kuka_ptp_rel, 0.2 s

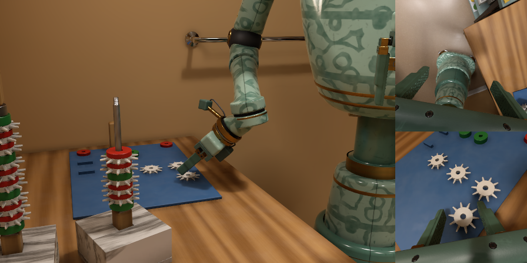R joints -37 21 -9 107 117 104 88, 104 -433 42, -6 -70 -71, -100 8 0, 57. L joints 93 12 -109 106 111 -86 119, 349 4 282, 0 0 -100, -1 -100 0, 110. Torso joints 499. Base. Camera 977 -145 393, -92 -28 -28, -29 96 1

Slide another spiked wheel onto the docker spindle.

R: PTP_REL {A1 1.08, A2 -0.61, A3 -0.46, A4 -2.88, A5 0.45, A6 -2.11, A7 1.86}
